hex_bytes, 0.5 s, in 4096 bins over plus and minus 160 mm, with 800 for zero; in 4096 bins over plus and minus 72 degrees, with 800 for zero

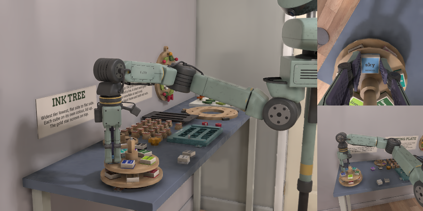R -137 363 1110, 0 100 0, -20 0 98, 33. Camera 450, 0 19 98, 100 0 0

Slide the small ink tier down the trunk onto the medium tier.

7FE8087BE80080080098C
